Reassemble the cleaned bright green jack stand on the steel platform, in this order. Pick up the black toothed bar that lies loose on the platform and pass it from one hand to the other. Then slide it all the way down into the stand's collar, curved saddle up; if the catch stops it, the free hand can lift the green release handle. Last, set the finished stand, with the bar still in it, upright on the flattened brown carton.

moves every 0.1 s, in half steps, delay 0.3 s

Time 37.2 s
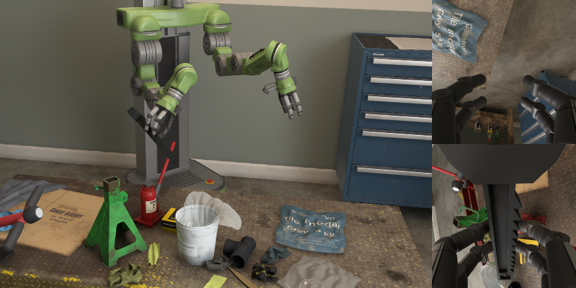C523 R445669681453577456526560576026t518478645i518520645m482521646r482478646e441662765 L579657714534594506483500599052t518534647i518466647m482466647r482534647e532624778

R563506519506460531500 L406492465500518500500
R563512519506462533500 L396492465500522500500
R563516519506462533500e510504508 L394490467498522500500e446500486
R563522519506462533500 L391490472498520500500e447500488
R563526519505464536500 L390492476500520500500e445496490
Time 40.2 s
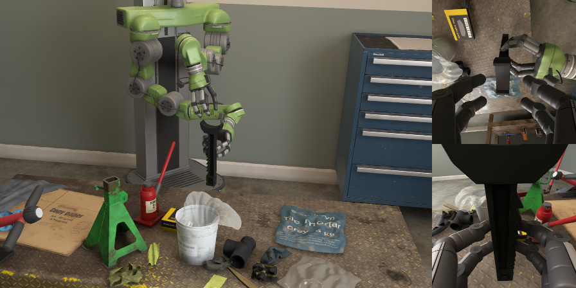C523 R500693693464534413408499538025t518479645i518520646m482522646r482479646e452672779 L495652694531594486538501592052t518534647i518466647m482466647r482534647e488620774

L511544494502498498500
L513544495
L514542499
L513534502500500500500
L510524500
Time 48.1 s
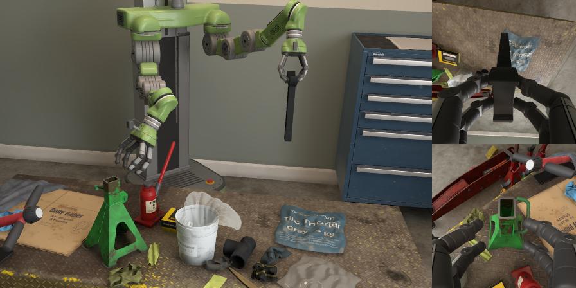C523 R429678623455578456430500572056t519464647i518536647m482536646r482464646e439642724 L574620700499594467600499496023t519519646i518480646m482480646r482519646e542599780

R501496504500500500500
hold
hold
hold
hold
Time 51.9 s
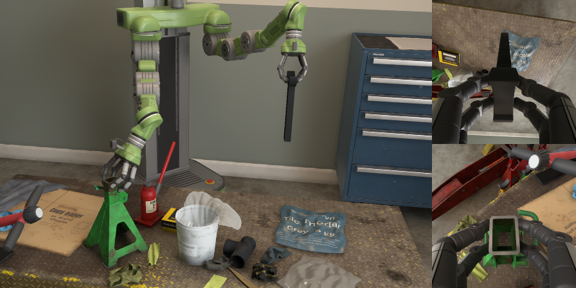C523 R417692613455579458432500573029t519478646i518523646m482523646r482478646e434642717 L574621700500595467600499496023t519519646i518480646m482480646r482519646e542600780

R520398519498490500500
R531404527498480500500
R542412529498474500500
R547420532500472500500
R547416532498470500500
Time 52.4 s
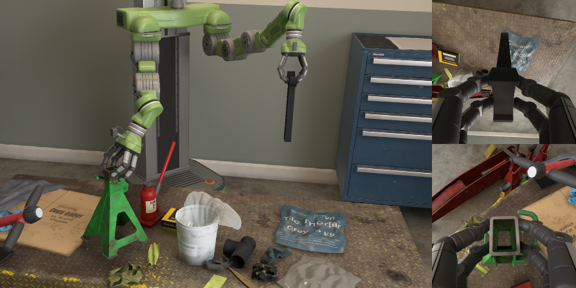C523 R419679614457579457429500571029t519478646i518523646m482523646r482478646e435638718 L574621700500595467600499496023t519519646i518480646m482480646r482519646e542600780

R547414532498468500500
R549414532498470500500
R550414529498472500500
R552416529500476498500
R556420528500482498500
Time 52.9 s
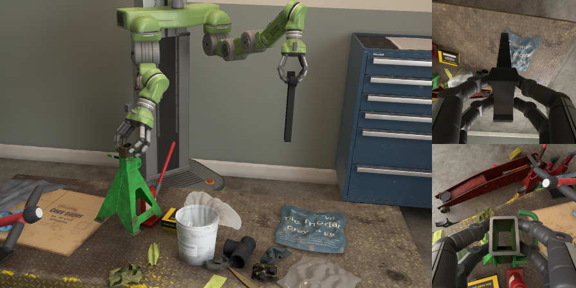C523 R431662621470579447413500549029t519478646i518523646m482523646r482478646e436638727 L574621700499595467600499496023t519519646i518480646m482480646r482519646e542600780

R559424532498488500500
R561436541498494500500
R561444552
R561452556
R564458557500500500500e531480525
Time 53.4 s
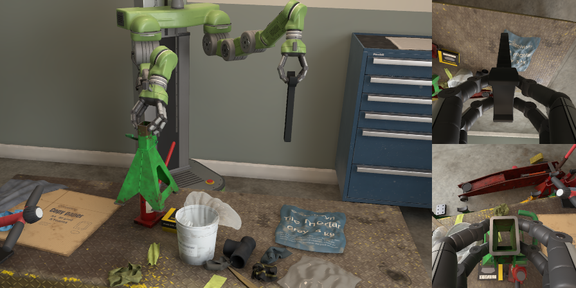C523 R445646626481579442405500532029t519478646i518523646m482523646r482478646e440631730 L574621700499595467600499496023t519519646i518480646m482480646r482519646e542600780

R566468557e531484527
R568478556e531492525
R568490558e531502525
R566500559e529506525
R564506557e530504527
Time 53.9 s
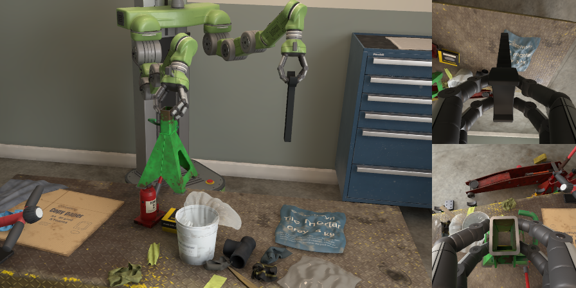C523 R464636640482579441404500529029t519478646i518523646m482523646r482478646e448627737 L574621700499595467600499496023t519519646i518480646m482480646r482519646e542600780

R563508555
R563512555
R565514555
R563518553
R561520552
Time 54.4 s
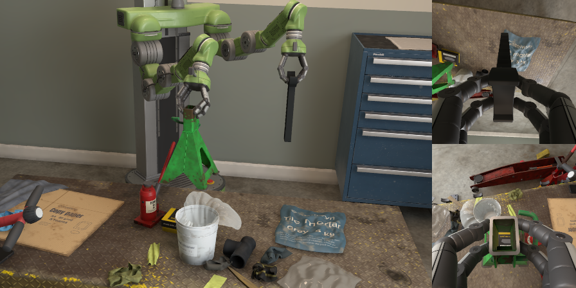C523 R482640653482579441405500530029t519478646i518523646m482523646r482478646e456630746 L574621700499595467600499496023t519519646i518480646m482480646r482519646e542600780

R561524552
R560526550
R558530548
R558532546
R556534547
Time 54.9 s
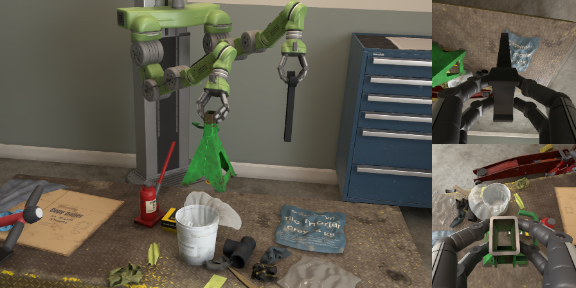C523 R499649666481579441405500530029t519478646i518523646m482523646r482478646e462635753 L574621700499595467600499496023t519519646i518480646m482480646r482519646e542600780

R556534547
R553536545
R551534541
R548532538
R543528535
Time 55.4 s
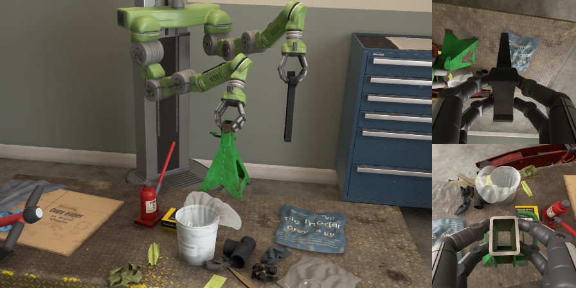C523 R516663677481579441405500530029t519478646i518523646m482523646r482478646e469641758 L574621700499595467600499496023t519519646i518480646m482480646r482519646e542600780

R535524532500502498500
R530518527
R523510522
R516504519
R509496515
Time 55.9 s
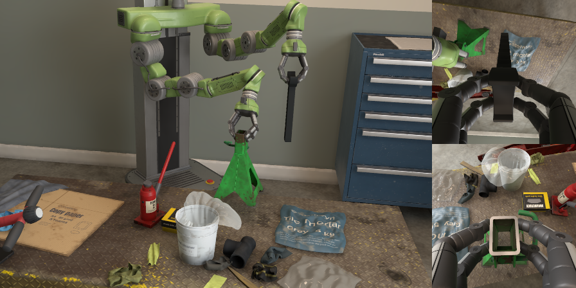C523 R528675686481579442405500531029t519478646i518523646m482523646r482478646e475645762 L575621700499595467600499496023t519519646i518480646m482480646r482519646e542600780

hold
hold
hold
R497496505
R497508505500500502500
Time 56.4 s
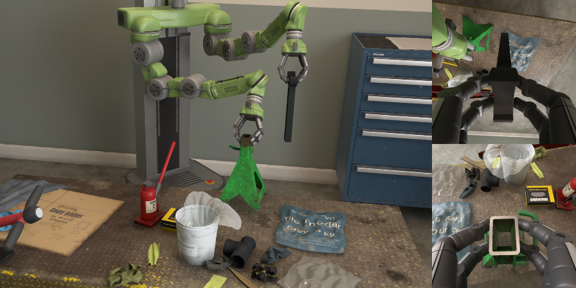C523 R533680689481579442405500531029t519478646i518523646m482523646r482478646e478646763 L575621700499595467600499496023t519519646i518480646m482480646r482519646e542600780

R497520505
R497522505
R497524505500498500500
R499518504500498500500
R499514506
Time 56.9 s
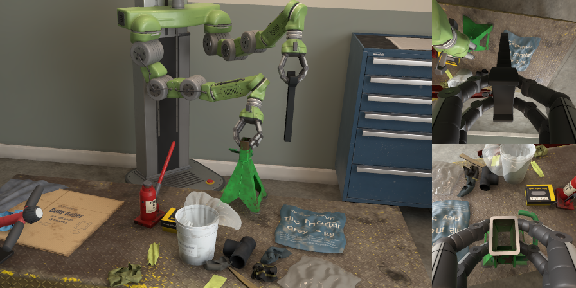C523 R533684689480579442405499531029t519478646i518523646m482523646r482478646e478648762 L575621700499595467600499496023t519519646i518480646m482480646r482519646e542600780

R500506508
R500498508
hold
hold
hold
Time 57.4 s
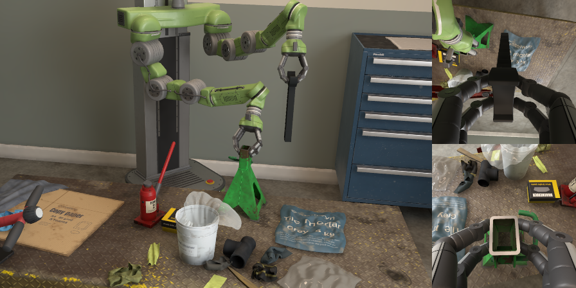C523 R533691688481579442405499530029t519478646i518523646m482523646r482478646e477652763 L574621700499595467600499496023t519519646i518480646m482480646r482519646e542600780

R499486506500500500500 L496490509
hold
hold
Li501539478m501538479r501464481
R497484507
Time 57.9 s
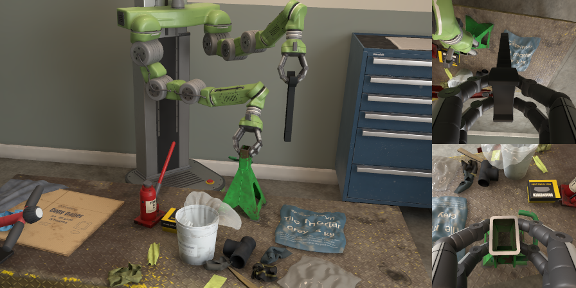C523 R533691688481579442405499530029t519478646i518523646m482523646r482478646e477652762 L574621700499594467600499496023t519519646i518480646m482480646r482519646e542600780

hold
hold
hold
R497484507
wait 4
R498496502t500515494i500477491m500477491r500522491
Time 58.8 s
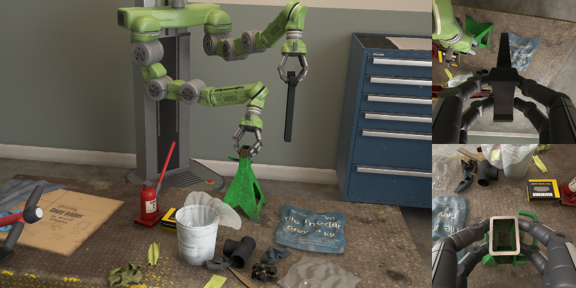C523 R533691689481579442405499530029t519478646i518523646m482523646r482478646e477652763 L574621700499595467600499496023t519519646i518480646m482480646r482519646e542600780

Rt500501500i500498500m500498500r500502500
R497494505t500499500i500501500m500501500r500499500
Rt500499500i500501500m500501500r500499500
Rt500499500i500501500m500501500r500499500
Rt500498500i500502500m500502500r500498500
Rt500492500i500508500m500508500r500491500
Rt500485500i500514500m500514500r500484500
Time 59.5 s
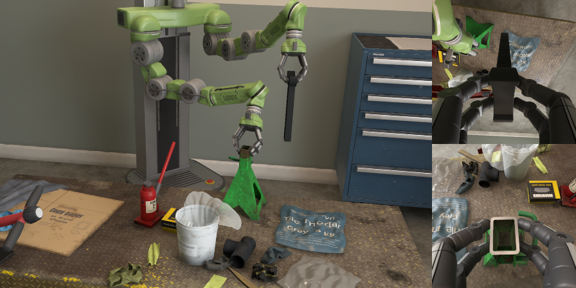C523 R533690688481579442405500530034t519476646i518525647m482525646r482476646e477652762 L574621700499594467600499496023t519519646i518480646m482480646r482519646e542600780

Rt500482500i500518500m500517500r500482500
Rt500481500i500519500m500519500r500481500
Rt500483500i500518500m500518500r500483500
Rm500513500r500488500
hold
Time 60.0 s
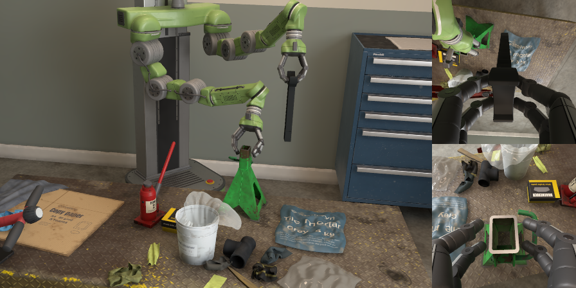C523 R533691689481579442405499530060t519462646i518537647m482537647r482462647e477652762 L574621700499594467600499496023t519519646i518480646m482480646r482519646e542600780

hold
hold
hold
hold
hold
R500490510
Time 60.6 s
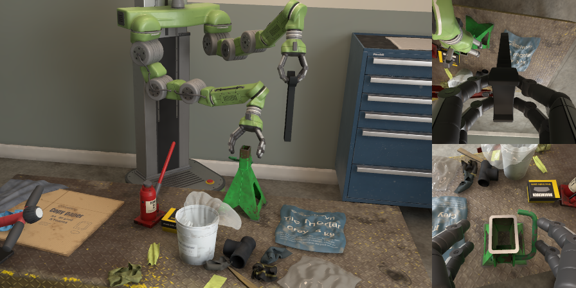C523 R533691689481579442405499530094t519445646i518555647m482555647r482445647e477652762 L574621700499594467600499496023t519519646i518480646m482480646r482519646e542600780

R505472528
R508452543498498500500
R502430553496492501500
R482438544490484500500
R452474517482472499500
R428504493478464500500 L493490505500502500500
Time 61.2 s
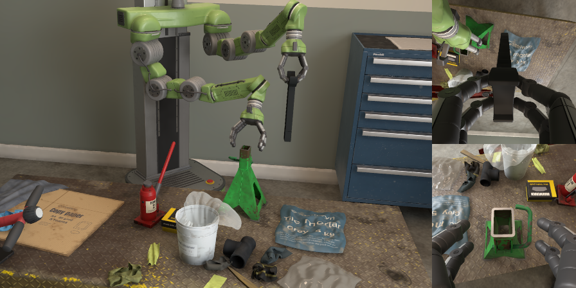C523 R534684695482578441404499529094t519445646i518555647m482555647r482445647e477650765 L574621700499594467600499496023t519519646i518480646m482480646r482519646e542600780

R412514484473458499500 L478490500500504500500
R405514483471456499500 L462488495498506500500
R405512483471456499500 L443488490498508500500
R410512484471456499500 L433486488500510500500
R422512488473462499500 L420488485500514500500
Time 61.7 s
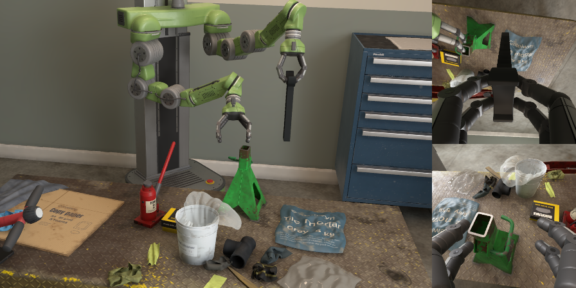C523 R519680696505566425400503496094t519445646i518555647m482555647r482445647e455663776 L572620700498594467600500494023t519519646i518480646m482480646r482519646e541599780

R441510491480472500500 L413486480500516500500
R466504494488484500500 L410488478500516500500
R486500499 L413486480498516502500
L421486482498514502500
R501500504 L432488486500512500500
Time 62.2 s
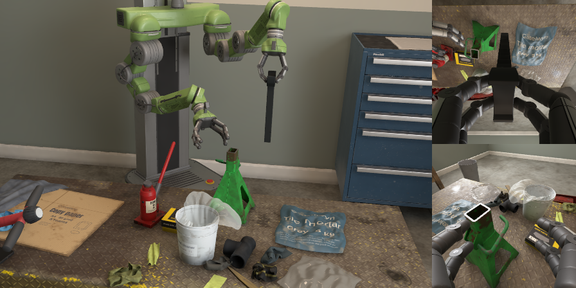C523 R500683692533548419407500463094t519445646i518555647m482555647r482445647e425675791 L552619693494594468598500482023t519519646i518480646m482480646r482519646e533600776

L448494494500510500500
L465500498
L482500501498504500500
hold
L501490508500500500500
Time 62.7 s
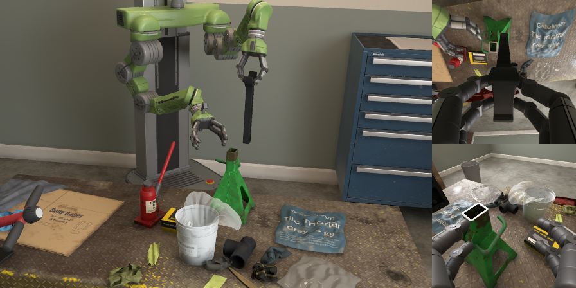C523 R499683692533547418408500462094t519445646i518555647m482555647r482445647e423676792 L533619687490594468596500471023t519519646i518480646m482480646r482519646e523597773

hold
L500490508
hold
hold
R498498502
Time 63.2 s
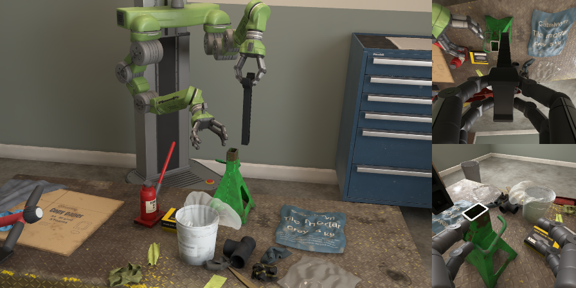C523 R499683692533547418408499462094t519445646i518555647m482555647r482445647e423676792 L532620687490594468595500470023t519519646i518480646m482480646r482519646e522598773

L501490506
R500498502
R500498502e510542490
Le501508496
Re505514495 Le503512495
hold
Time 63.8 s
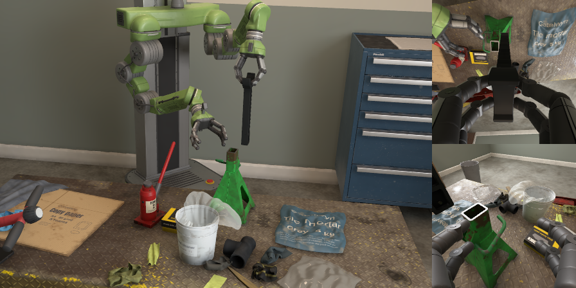C523 R499683691533547418408499462094t519445646i518555647m482555647r482445647e423676792 L532620687490594468595500470023t519519646i518480646m482480646r482519646e522598773

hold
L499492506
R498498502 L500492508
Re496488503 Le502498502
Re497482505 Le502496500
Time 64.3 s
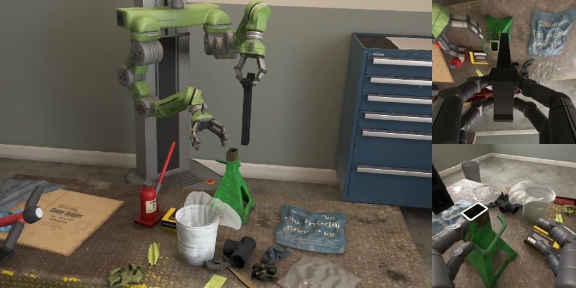C523 R499683691533547418408499462094t519445646i518555647m482555647r482445647e424681791 L532620687490594468595500470023t519519646i518480646m482480646r482519646e522600772

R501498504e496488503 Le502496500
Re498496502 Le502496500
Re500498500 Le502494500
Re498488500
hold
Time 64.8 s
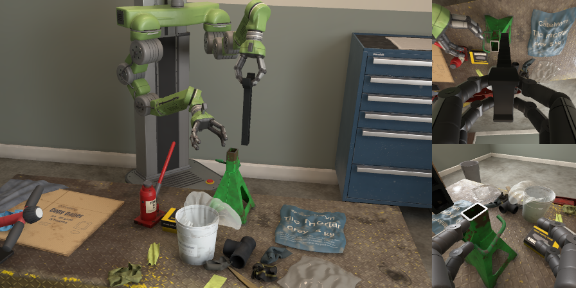C523 R499683691533547418408499462094t519445646i518555647m482555647r482445647e424678792 L532620687490594468595500470023t519519646i518480646m482480646r482519646e522600771

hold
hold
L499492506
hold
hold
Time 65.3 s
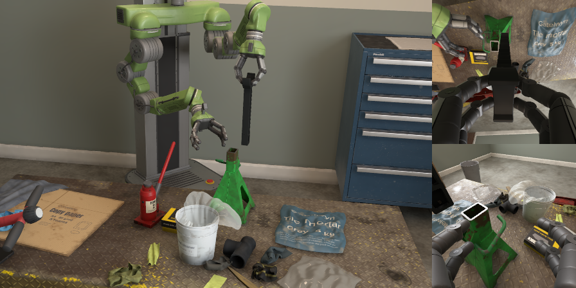C523 R499683691533547418408499462094t519445646i518555647m482555647r482445647e423676792 L532620687490594468595500470023t519519646i518480646m482480646r482519646e522601771

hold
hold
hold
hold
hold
